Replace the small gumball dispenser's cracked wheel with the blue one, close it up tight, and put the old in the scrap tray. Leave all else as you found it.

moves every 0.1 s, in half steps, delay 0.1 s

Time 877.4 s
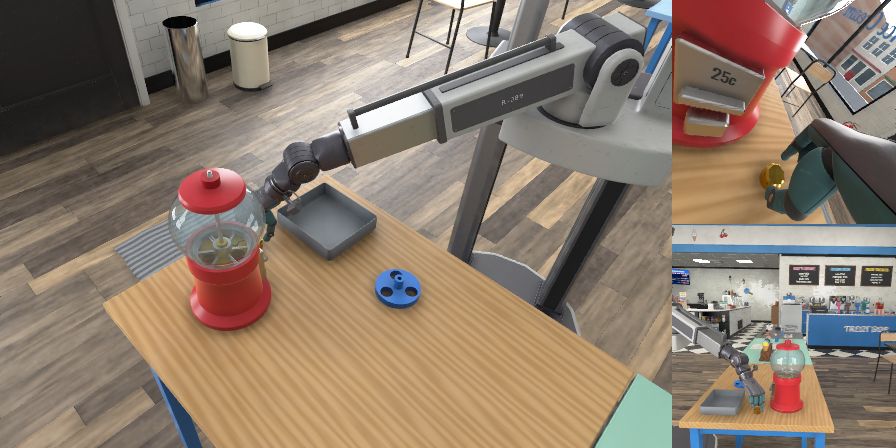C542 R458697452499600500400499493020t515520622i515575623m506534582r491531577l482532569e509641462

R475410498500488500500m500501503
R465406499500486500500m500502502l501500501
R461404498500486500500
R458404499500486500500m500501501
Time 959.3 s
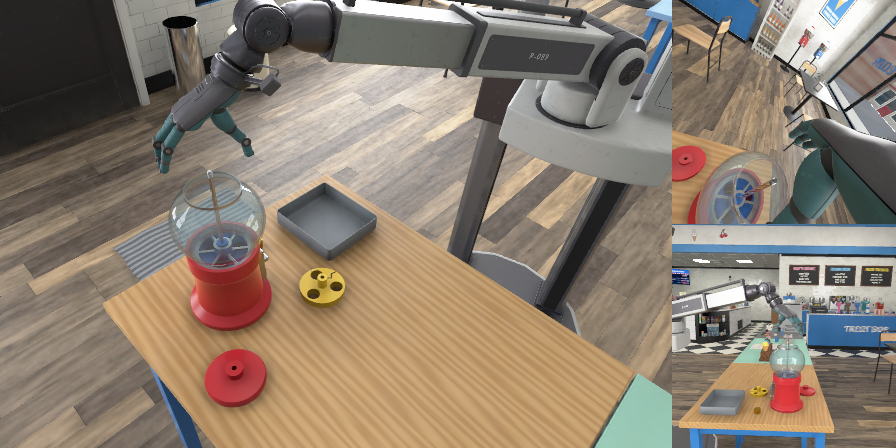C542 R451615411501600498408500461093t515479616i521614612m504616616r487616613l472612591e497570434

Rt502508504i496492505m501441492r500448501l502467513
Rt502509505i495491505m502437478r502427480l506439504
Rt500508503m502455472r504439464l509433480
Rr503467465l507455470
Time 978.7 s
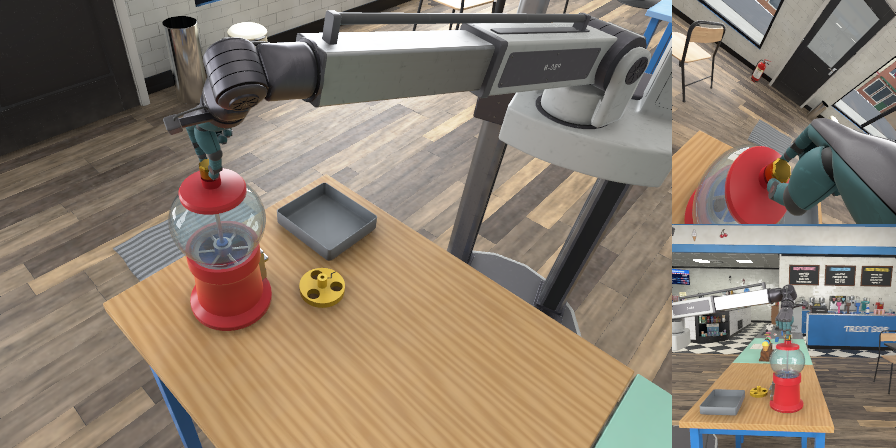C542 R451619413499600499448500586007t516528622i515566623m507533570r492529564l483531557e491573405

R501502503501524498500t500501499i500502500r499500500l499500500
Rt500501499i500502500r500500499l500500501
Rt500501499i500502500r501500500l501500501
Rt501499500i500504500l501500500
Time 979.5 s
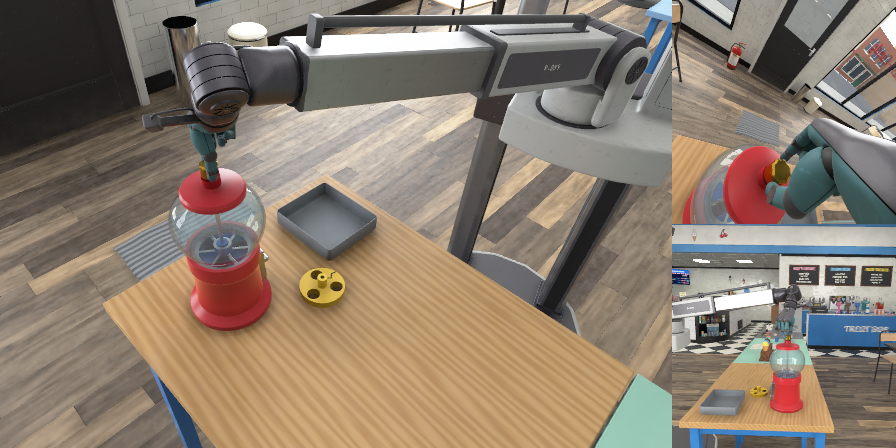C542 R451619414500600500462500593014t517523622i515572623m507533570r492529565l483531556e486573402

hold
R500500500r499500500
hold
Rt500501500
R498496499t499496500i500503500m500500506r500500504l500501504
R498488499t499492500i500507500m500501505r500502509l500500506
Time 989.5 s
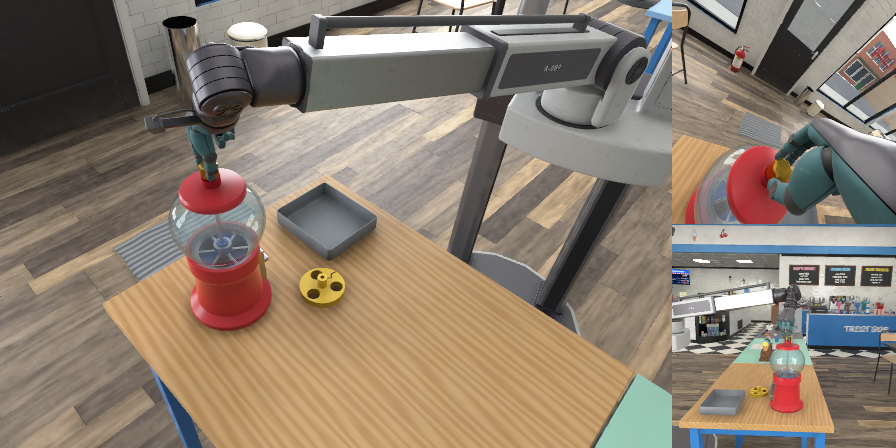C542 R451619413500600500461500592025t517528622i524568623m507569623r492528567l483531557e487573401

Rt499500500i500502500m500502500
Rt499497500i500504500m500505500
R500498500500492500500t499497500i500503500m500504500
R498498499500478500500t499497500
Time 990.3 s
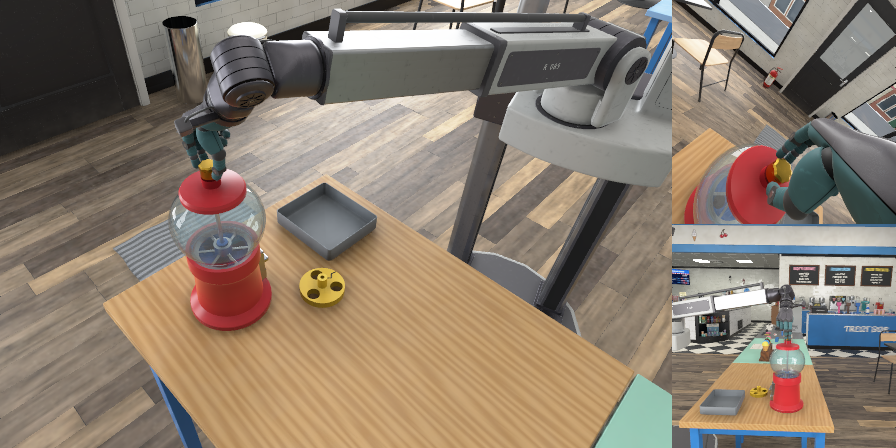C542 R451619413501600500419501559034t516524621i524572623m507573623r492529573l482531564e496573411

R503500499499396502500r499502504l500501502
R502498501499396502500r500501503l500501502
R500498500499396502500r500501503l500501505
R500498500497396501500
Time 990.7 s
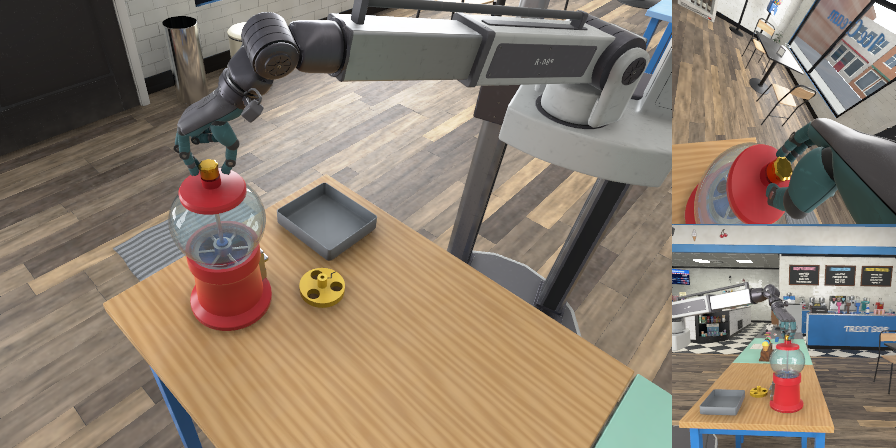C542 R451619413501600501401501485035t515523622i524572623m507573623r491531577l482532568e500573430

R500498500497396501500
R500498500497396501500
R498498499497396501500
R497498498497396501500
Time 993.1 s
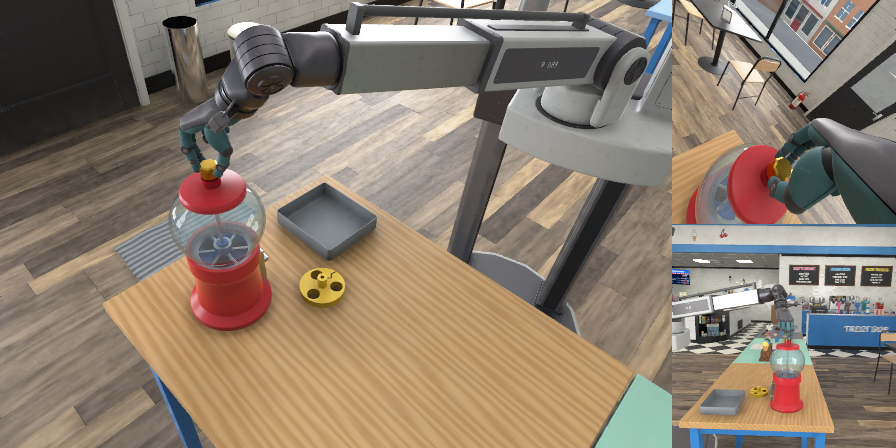C542 R451619413500600499416501555023t517531621i524568622m506568623r492528566l483531557e499573415

R498500499501588498500t500511497i499494499m500492498r500500499l500500501
R499500502501562498500t500501500i500501500m501501500r500500501
R499500502503526499500t501500500i500502500m500502500
R500500500500488500500t500500499i500502500m500502500
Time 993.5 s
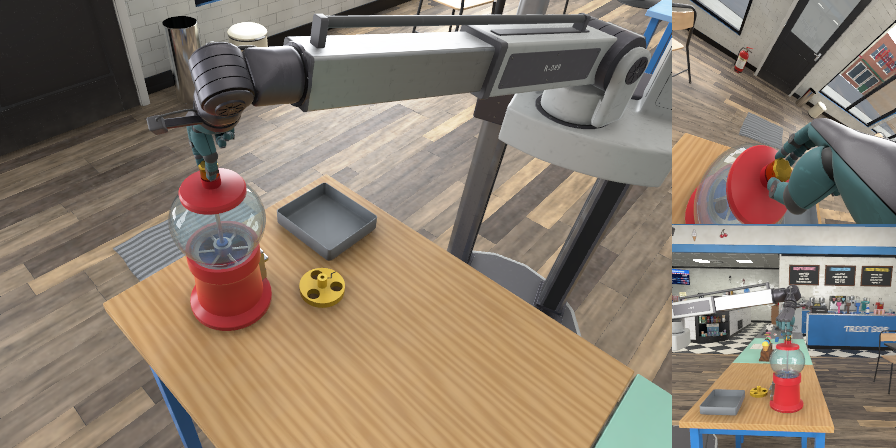C542 R451619413500600500459500591025t517528622i524568623m507568623r492529567l483531557e487573401

R501500498500448500500t500500499i500502500m500502500
R503500499500412500500t500499500i500502500m500502500
R503498499500392500500t500497500i500504500m500504500
R503498499500386500500i500503500
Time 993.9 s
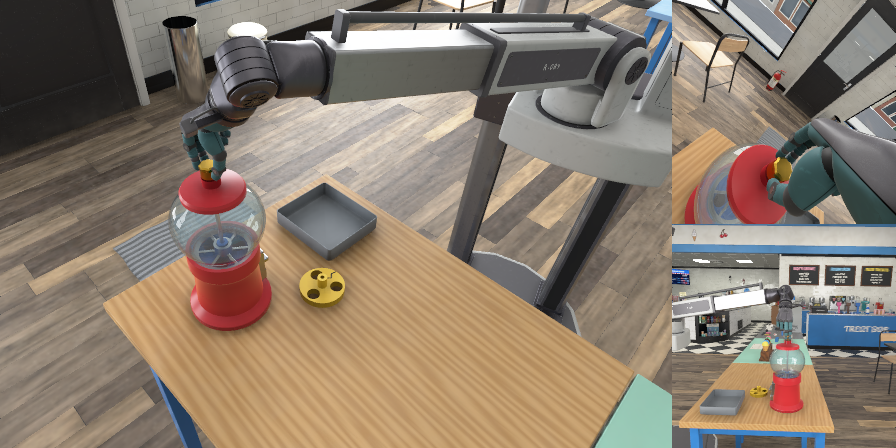C542 R451620413501600500416501555029t517527622i524571623m506571623r492529567l483531557e498573412

R503498499499384502500
R502498501498384503500t499497500r500500503l500500502
R499498502496384502500t498498500r500501506l499500509
R496498502497384501500t498498500r500501506l499500506
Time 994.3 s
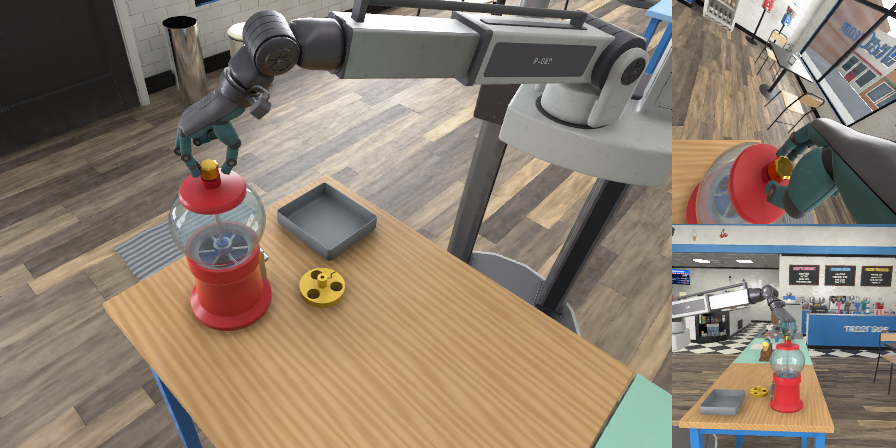C542 R452620413501600501404501472035t516524622i524573623m506574623r492529570l483531560e499574433

R497496501497386501500i500499500r500501503
R497496498497386501500m500499499r500501503l500501502
R495498497496400502500t500503500m500495499r499502505l500502507
R495498497496430502500t500504501i500497501m500494500
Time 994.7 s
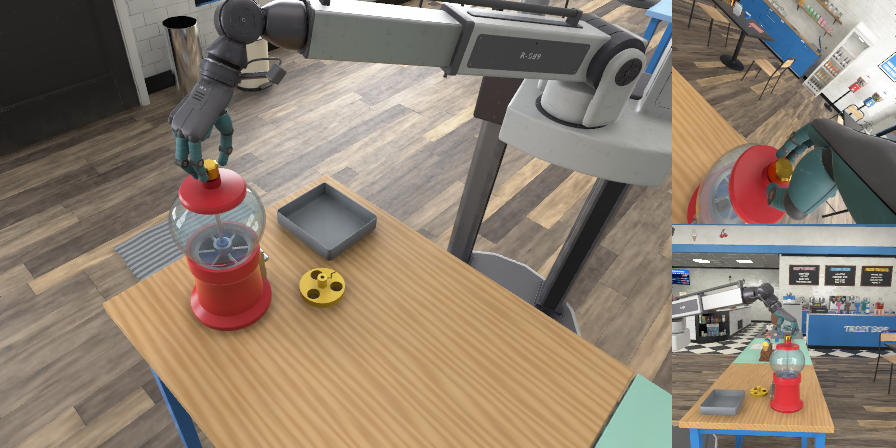C542 R451619413500600501448501415035t515523622i524572623m506573623r492530574l482531565e488573444

R498498496497460501500i500497500
R501498498t500504500i500495500m500496500
Rt500505498i499493499m500497499r500500499
R500500500t503527489i498483496m499486494r501499496l501499498
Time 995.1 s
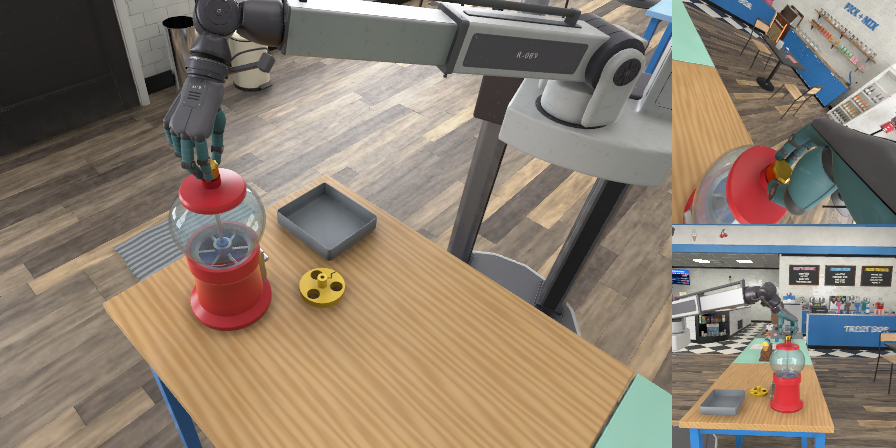C542 R451619413500600500471500404025t516528622i524567623m506568623r491532579l482532570e480573447

R500500500501510498500t505541477i497476492m499477489l501499496
R502500501501526498500t504536481i497479493m499479490r500499496l502499496
R502500501500554500500t504534483i496480494m499479491r500499496l502499496
R504500501502586501500t505536481i496480493m498478490r500499496l501499496
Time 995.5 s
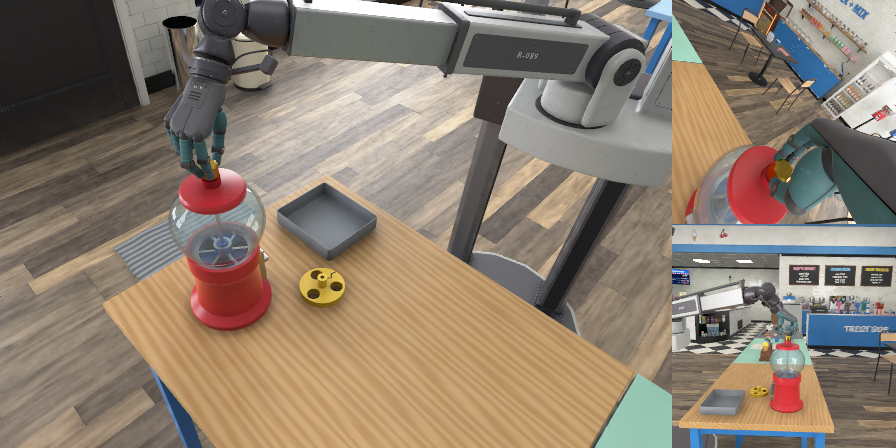C542 R451619413501600500452500413020t515531621i524564623m507567623r492531575l483531565e485573446

R504500501502608501500t505534482m498480491r500499496l501499496
R504500501500614500500t504528487i497483495m497482493r500499496l501499496
R504500498500614500500t505521492i497488497m497485495r500499496l501500497
R504500498503614499500t504513496i497491498m499489496r500499496l500500497
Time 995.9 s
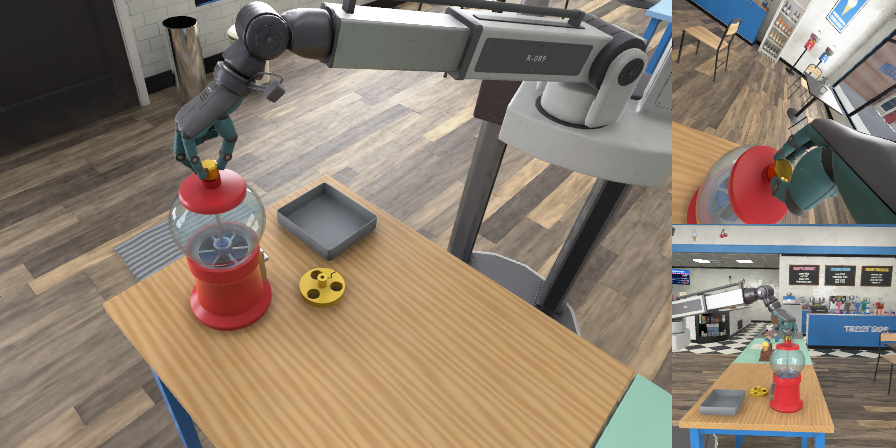C542 R451619413501600499403501476020t515532621i525565623m506568623r492529570l484530560e500573433

R501500498503616499500t503508497i498492498m500491497r500499496
R501502498503616499500t501504499i498493499m500493498r500499496l500501498
R501500498503614499500m499492498r500500496
R499500497503614499500t500511497i498490498m499489497l500501500
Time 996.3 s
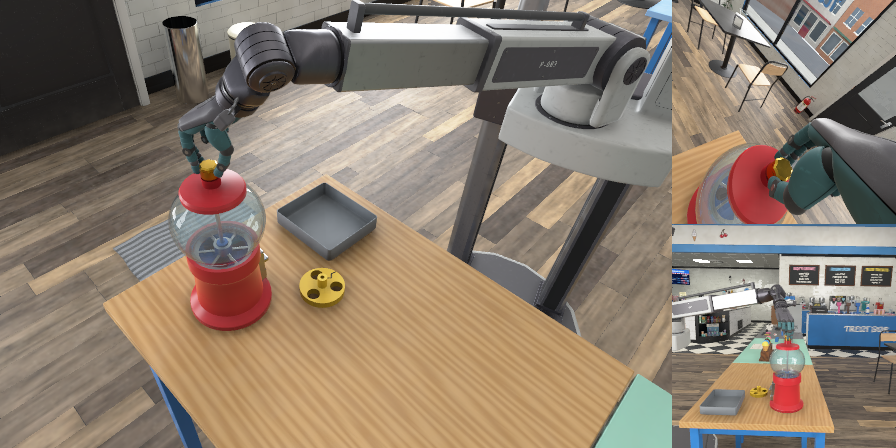C542 R451619413501600499419501558023t517530621i524567623m506568623r492528566l483531557e497573412

R498500499503598499500t500506498i499495499m500495498r500500499l500500501
R499500502503570499500t500501500i500501500m501501500r500500502
R501500503503540499500t500500499m501502500
R502500501501516498500i500502500m500502500r500500501
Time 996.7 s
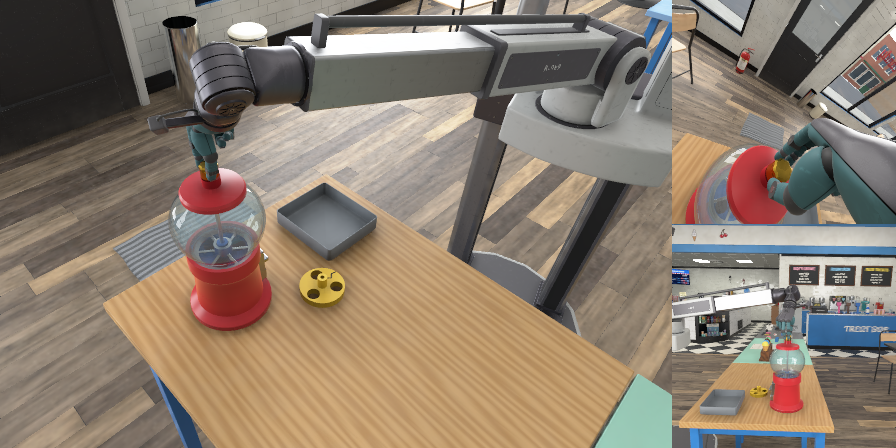C542 R451619413500600500461500592025t517528622i524567623m507568623r492528567l483531558e487573401

R500500500t500500499i500502500m500502500
Ri500502500m500502500
Rt500496500i500505500m500505500
Rt499495501m500503500r500500503l499501504
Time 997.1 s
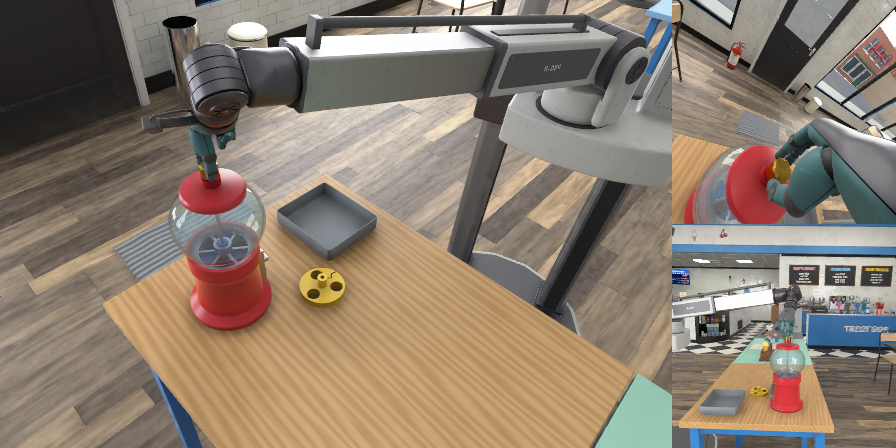C542 R451620413500600500462501593030t517526621i524570623m507571623r492528567l483531558e486573401

Rr500500505l499501506
R499500497502496501500i499500500r499502508l500499507
R499500497500482500500t499500500r499503507l500501509
R501500498500460500500t499500500
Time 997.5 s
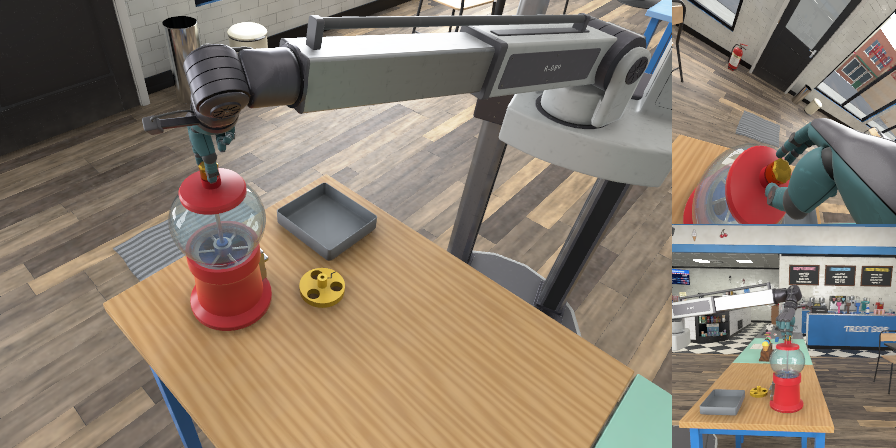C542 R450620413500600500457500590036t516522622i524573623m507573623r491530575l483531566e487573402

R501498498500430500500r500501502
R502500497500406500500l500501502
R503500499499398502500
R503500499499396502500
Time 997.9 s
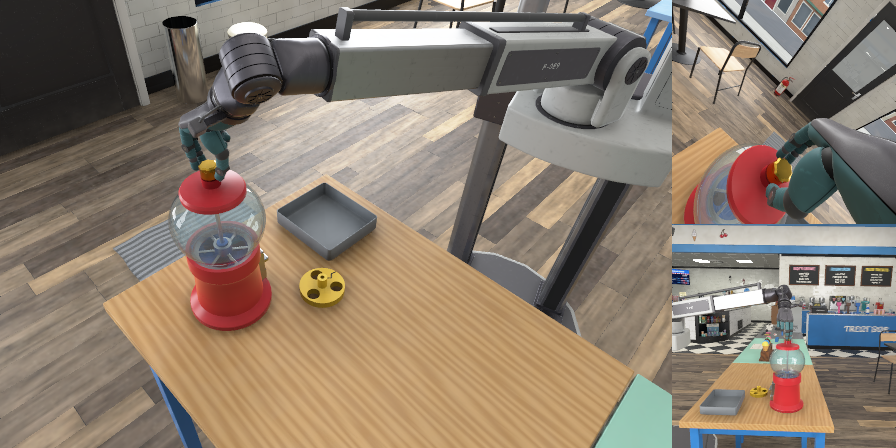C542 R451620413501600500417501556036t515522622i523572623m507573623r491531578l482532569e496573410

R502498501499396502500
R502498501497396501500l500500501
R500498500497396501500
R500500500497396501500
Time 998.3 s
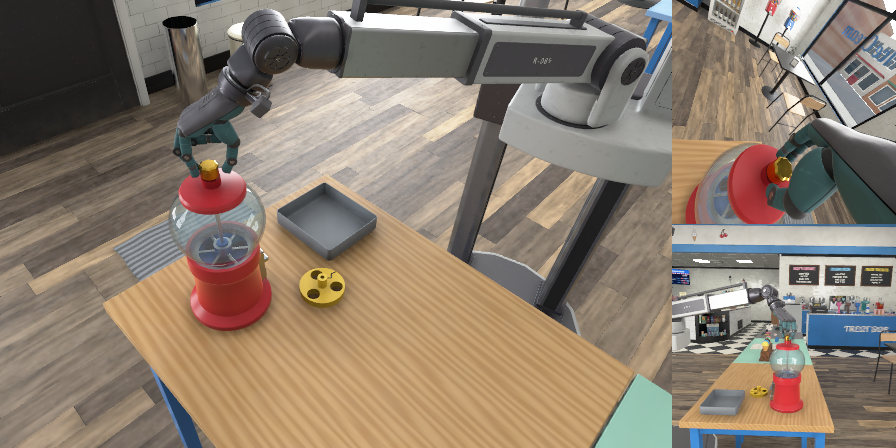C542 R451620413501600501404501471036t515522622i523572623m507573623r491531578l482532570e499573433

R499500502497396501500
R497498501497396501500
R497498498498396499500
R498500496498404499500t500503500i500495500m499497500
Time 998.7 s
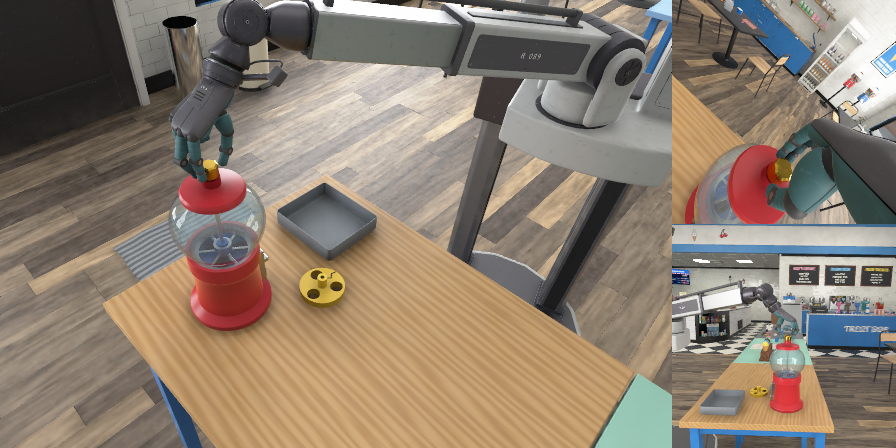C542 R451619413500600501453501412036t515522622i523572623m507573623r491531578l482532570e485573445

R498500496498428499500t500505500i500493500m499494500
R498500496498456499500t500505500
R499500497498480499500t500505500m500495500
Rt501514496i499490498m500493498r500500499
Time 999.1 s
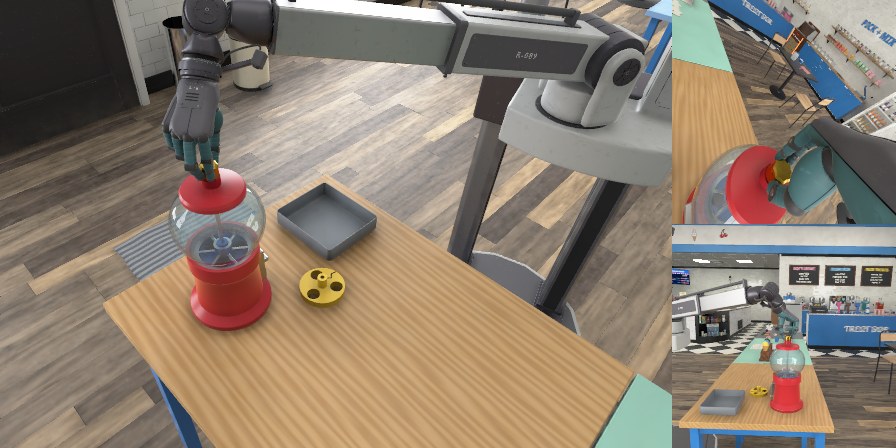C542 R451619413499600500487500401027t515526622i524566623m506568623r491531578l482532570e475573447

R501500498t503530487i498481495m500486494r500499496l501500497
R501500498501506498500t504535483i497478493m499483492l502499496
R502498501501520498500t503529487i497482495m499486494r500499496
R502498501500540500500t502527489i497482495r500499496l502499496
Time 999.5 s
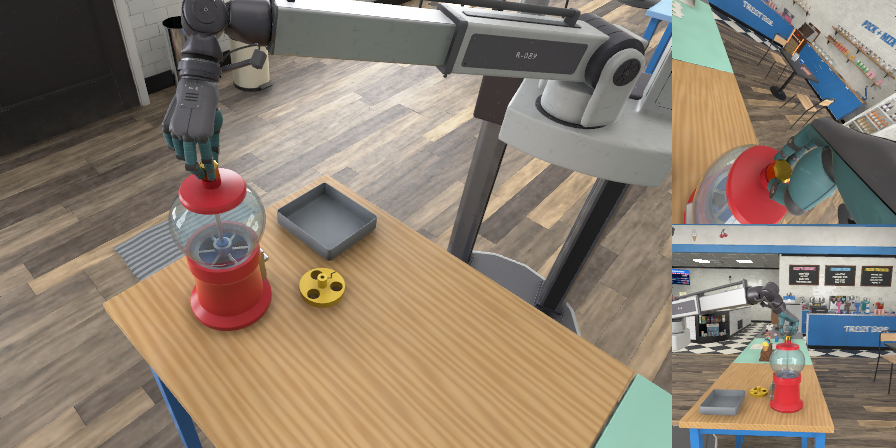C542 R451620413500600500484500401021t516529622i524564623m506565622r491530575l483531567e475573447

R502500501500570500500t502523491i498484496m500488496r500499496l501499496
R502500501500594500500t501520492i499486496m501489496r500499496l501499496
R502500501502602501500t501515495i499488497m501491497r500499496l501499496
R503500499502604501500t501510497i498491498m500493498r500499496
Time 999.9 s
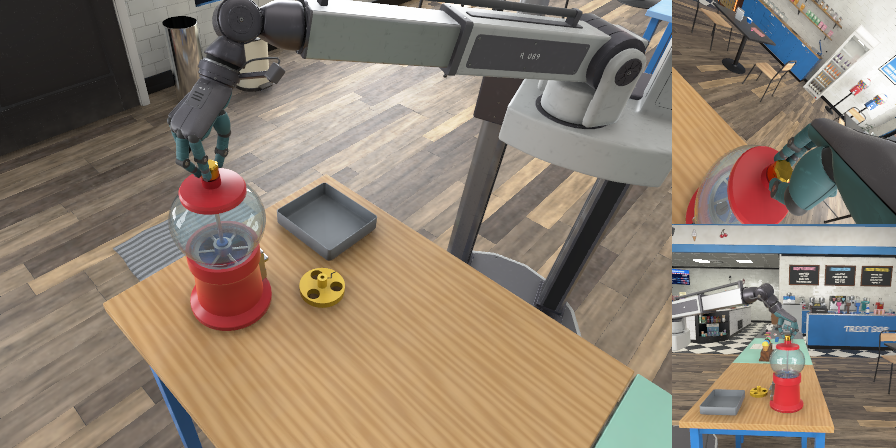C542 R451620413501600500427501431021t514530621i525564623m507567623r492529571l484530561e492573442

R503500499502604501500t502506498i498493498m499494498r500499496l500500498
R503500499502604501500t502504499i498493499m499495498r500499496l500501499
R503500499502606501500t502504499m500492497
R501500498502606501500t502509497i498489497m500489496r500500497
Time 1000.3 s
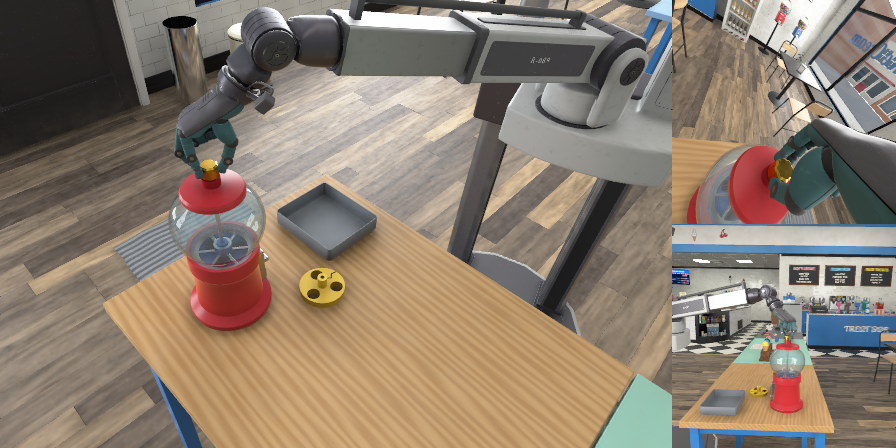C542 R451620413501600499400501492023t515530621i525566623m506569623r492528568l483530558e500574431

R501500498503604499500t502517494i497484496m500485494r500501498
R501498498503604499500t502518494r500501498l500501500
R501498498503606499500t502523491i497482495m499484494r500500497
R502498501503598499500t501516494i498488497m499489496r500500498
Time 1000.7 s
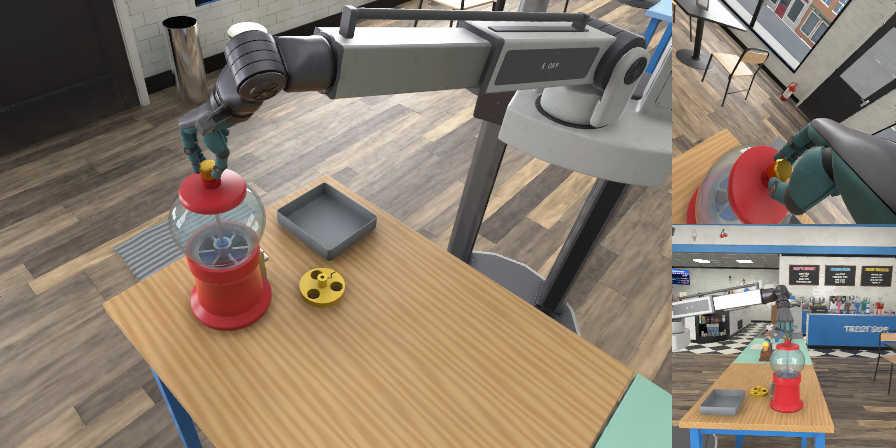C542 R450620413500600499424501565021t516530621i525564623m507567623r492529566l483531558e497573412

R502498501503572499500t500504499i499498500m500498500r500499500l500499500
R502498501503538499500t500500499i499501500m500501500r500500501
R502498501501500498500t500499500i500502500m500501500
R503500499500462500500i500501500m500501500
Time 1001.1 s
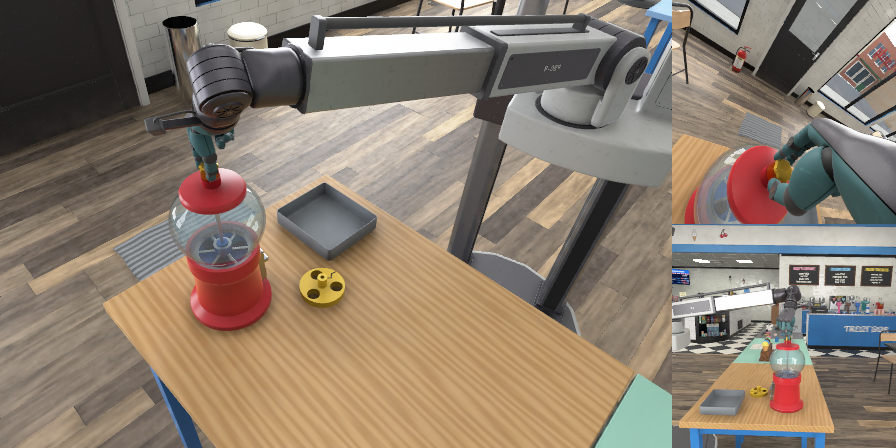C542 R450620413500600500456500590025t516528621i525566623m507568623r492528566l483530558e488573402

R504500498500424500500i500501500m500502500
R504500498500396500500t500497500i500504500m500504500
R503498499500384500500t499495500i499506499m500505500r500500503l500500502
R503498499499382502500t499496500i498506498r499501505l500501508
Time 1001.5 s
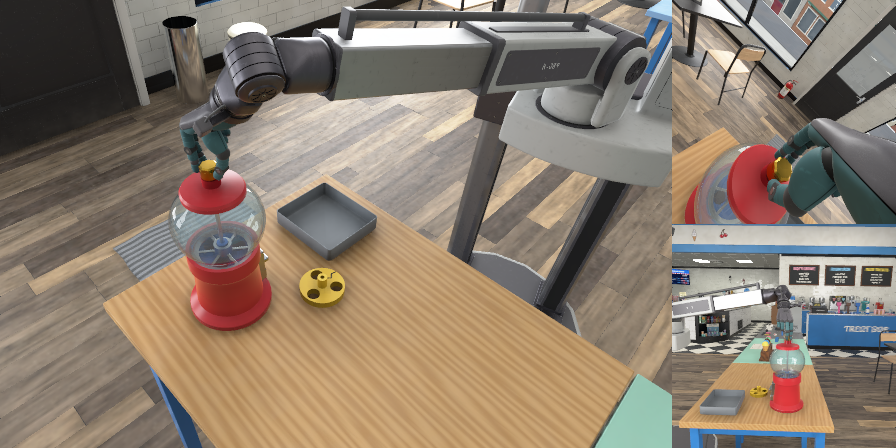C542 R451620413501600500414501550030t516526622i525570624m507571623r492528567l483530558e497573411

R502498501499384502500i499503499m500501499l500501507
R501498503499384502500i499500500r499502507l500501506
R498498503497384501500i500499501m500499500r500502505
R497498501497384501500r500501503
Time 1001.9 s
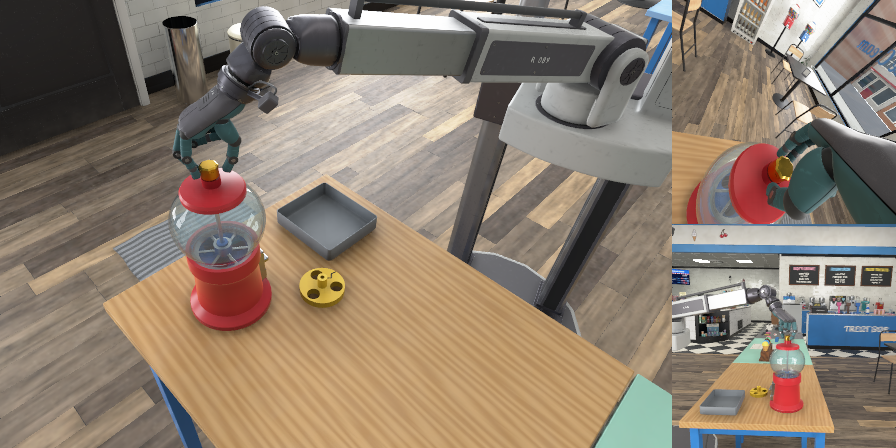C542 R452620413501600502410502456035t515523622i523573623m507573622r491530575l482531566e497573436

R496498499496384502500i500499500r500501502l500501502
R494496498496392502500t500501500i500498500m500498500r500501502l500501505
R495496497497420501500t500504501i500495500m500495500
R498498496498450499500i500495500m500495500r500500501
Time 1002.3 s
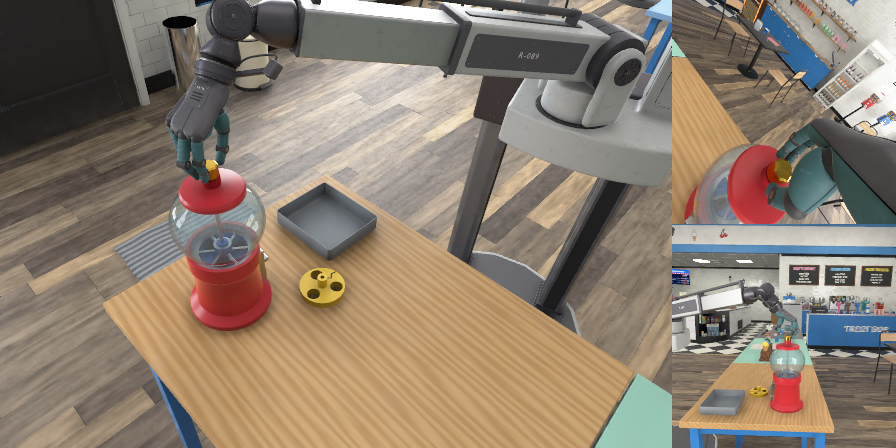C542 R451619413499600501464501407032t516524622i524571623m507571623r491532578l482532570e481573446

Rt499504500i500494500m500495500l500501501
R501500498t500502499i500498500m500499500
Rt502522492i499489497m499489496r500499497l500500499
R500500500500506500500t505541478i497478493m499478490r500499496l501499496
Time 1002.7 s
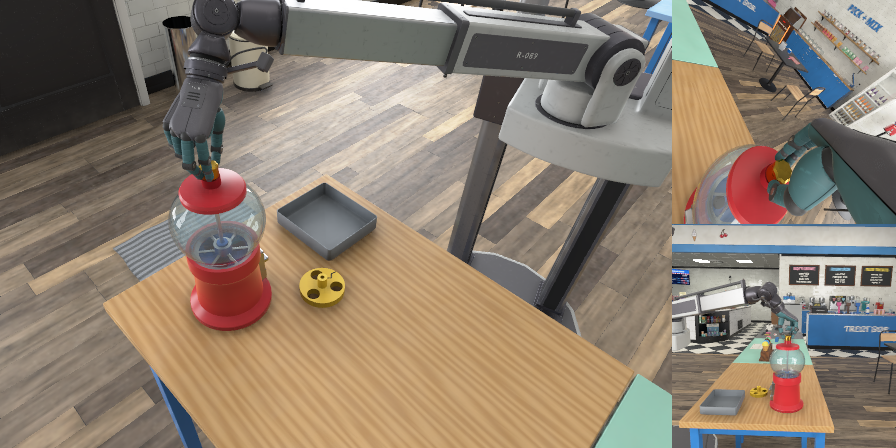C542 R451619413500600500473500404025t515527622i524567623m507568623r491532579l482532570e479573447

R500500500500520500500t508548468i496472489m498472485r500499496
R502500501500544500500t507545471i496474490m498473486r500499496l502499496
R503500502500578500500t506544472r500499496l501499496
R504500501500604500500t506538478i492481493m497477489r500499496
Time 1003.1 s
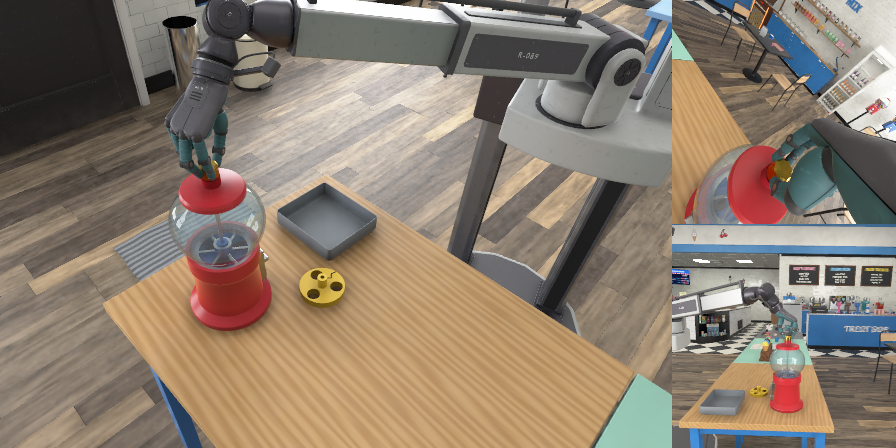C542 R451620413500600500442500418015t516533620i530556621m506568623r492530574l483531564e488573445

R501500498502612501500t504530485i491493498m499480492r500499496l501499496
R499500497503614499500t503521491i493496499m502483494r500499496l501500496
R497500501503616499500t499510497i496495499m506487496r500499496l501500496
R497502501502616501500t497503499i497496499m503489496r500499496
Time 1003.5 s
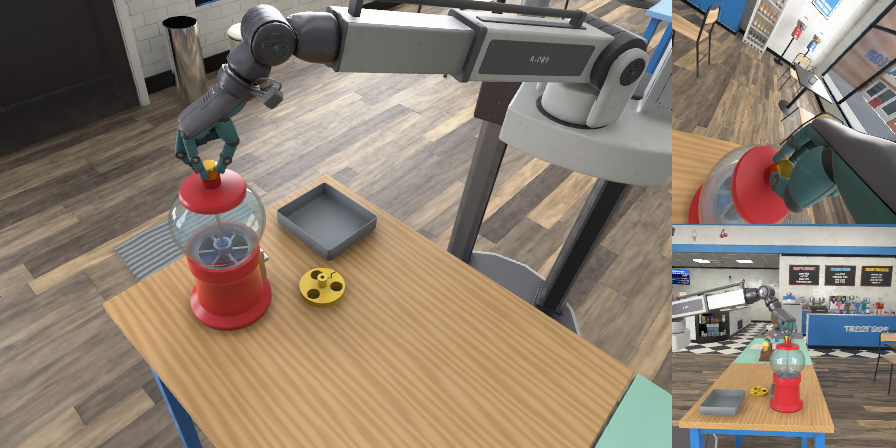C542 R452619412501600499401501490017t518535620i526563623m504570624r492529569l484530559e501573429

R499502502503616499500t496501500i497498499m502491497r500499496l500500498
R499502502501616498500t496499500i497499499m501493497r500500496l500501499
R498502503501616498500m501491497l500501501
R499500504504608498500t498502499i499496499m500494498r500500499
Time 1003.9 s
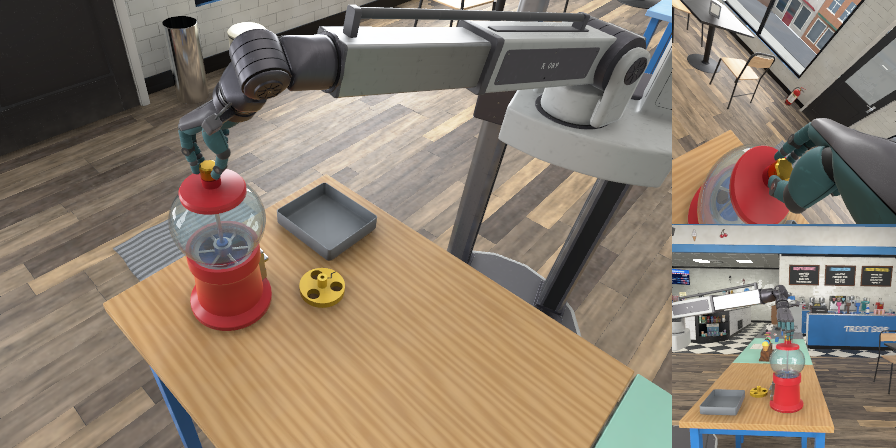C542 R451620412500600498421501561022t517531621i524567623m506569623r492528566l484531557e498573413

R499500502504578498500t501503499i501498500m499500500r500500501l500499501
R499500502501548498500t502503499i501499500m499503501l500499500
R502500501501522498500i501500500
Rt502502500m500503501
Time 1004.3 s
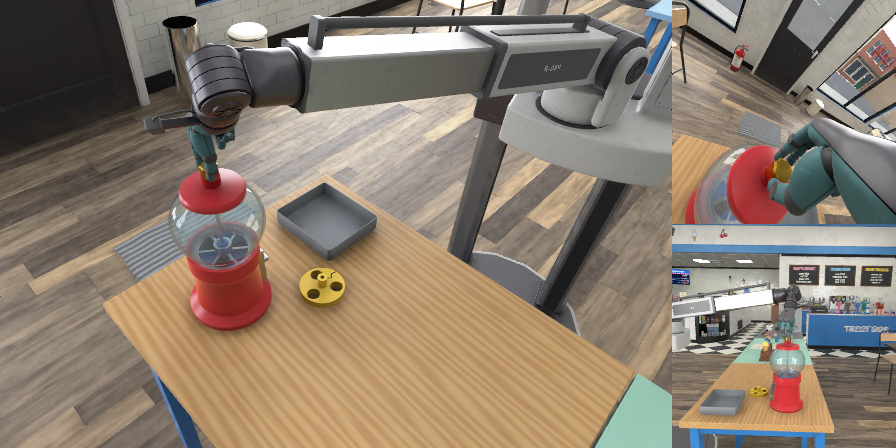C542 R451620413500600500462500593025t517528622i525567623m505570623r492528567l483530557e486573401

Ri500501500m500503500
R498500499500500500500t501499500i500503500m500505500
Rt499495499i499506500r500500503l500500502
R500500500t498494499m501501499l500501508
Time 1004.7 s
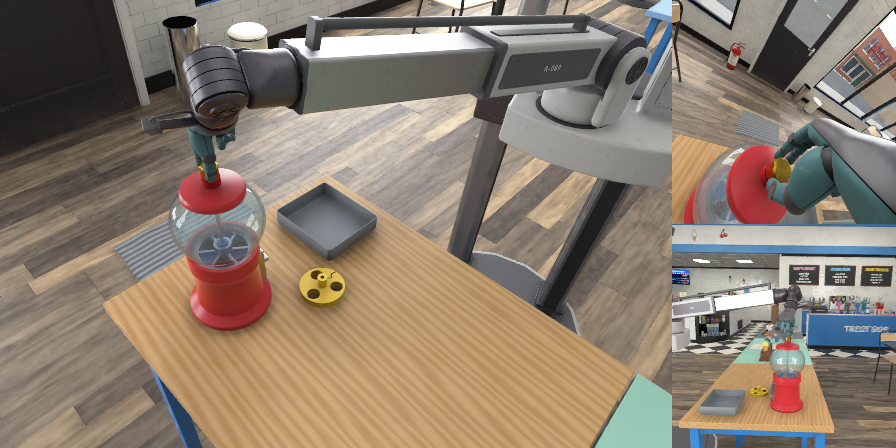C542 R450620413500600500463500593031t517527622i525570623m505575624r492528568l483530558e486573401

Rt498495500i499502500m501498499r499503506l500501507
R500498500500494500500i499500500r500501504l500501505
R499498497500480500500t499500501r500501503
R499500497500460500500r500501503l500500502
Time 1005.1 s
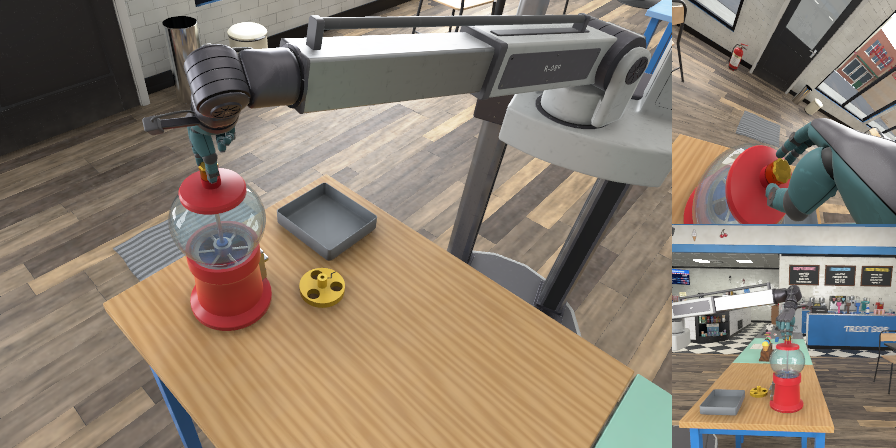C542 R450620413500600500459500591036t516522622i524572623m506573623r492530573l483531564e486573401

R501500498500432500500r499501503l500500502
R503500499500408500500r499501503l500500502
R504500498499396502500l499502505
R503500499499394502500l500501503
